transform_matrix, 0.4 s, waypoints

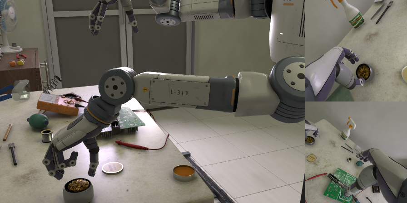R 589 -209 1062, 0 0 -100, 100 0 0, 96, tips 15 -12 123, 21 106 124, 4 106 125, -13 107 122, -28 104 102. L 759 67 794, 1 0 -100, -96 29 -1, 52, tips 15 -13 124, 24 -81 125, 6 -80 125, -10 -41 66, -21 -39 60. Camera 799 686 1147, -32 -89 -31, -94 34 -2
right matrix: 0.000 1.000 0.000 0.589 1.000 0.000 0.000 -0.209 0.000 0.000 -1.000 1.062; gripper: 0.096; thumb: 0.015 -0.012 0.123; index: 0.021 0.106 0.124; middle: 0.004 0.106 0.125; ring: -0.013 0.107 0.122; little: -0.028 0.104 0.102
left matrix: -0.295 -0.955 0.015 0.759 -0.956 0.295 -0.001 0.067 -0.003 -0.014 -1.000 0.794; gripper: 0.052; thumb: 0.015 -0.013 0.124; index: 0.024 -0.081 0.125; middle: 0.006 -0.080 0.125; ring: -0.010 -0.041 0.066; little: -0.021 -0.039 0.060

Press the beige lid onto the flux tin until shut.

right matrix: 0.000 1.000 0.000 0.589 1.000 0.000 0.000 -0.209 0.000 0.000 -1.000 1.063
left matrix: -0.303 -0.953 0.012 0.759 -0.953 0.303 -0.001 0.067 -0.003 -0.012 -1.000 0.807; gripper: 0.053; thumb: 0.016 -0.012 0.125
